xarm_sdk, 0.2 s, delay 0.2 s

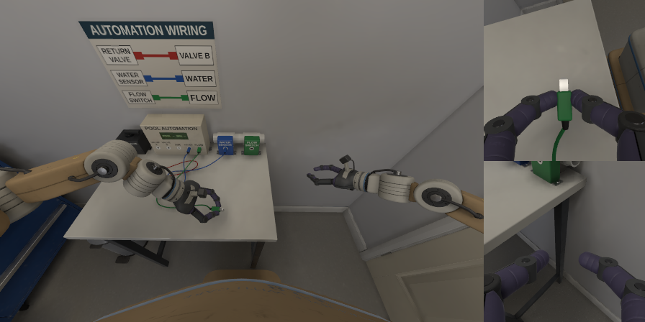R 471 -279 92, 63 53 -56, 65 -76 1, 28, tips 0 -23 146, 0 22 147. L 322 82 95, 5 -60 -80, -98 14 -16, 8, tips 0 12 145, 0 -12 146. Base. Head 0 49. Camera 95 0 591, 66 0 -75, 0 -100 0
right.set_servo_cartesian([471.4, -279.3, 92.4, 179.4, -55.9, 40.8])
right.set_gripper_position(189)
right.move_thumb(0.0, -22.8, 146.1)
right.move_index(0.0, 21.8, 146.5)
left.set_servo_cartesian([322.2, 82.1, 95.4, -168.5, -35.4, -104.7])
left.set_gripper_position(51)
left.move_thumb(0.0, 12.4, 145.0)
left.move_index(0.0, -11.8, 145.8)
base.move(0.0, 0.0, 0.0)
head.move(0.0, 48.7)

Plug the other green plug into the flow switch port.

right.set_servo_cartesian([471.8, -279.7, 92.0, 179.5, -55.9, 40.7])
right.move_thumb(0.0, -23.4, 146.0)
left.set_servo_cartesian([350.5, 61.3, 115.4, -165.0, -46.4, -93.1])
left.set_gripper_position(0)
left.move_thumb(0.0, -11.5, 132.1)
left.move_index(0.0, 23.2, 123.8)
base.move(-0.1, 0.0, 0.0)
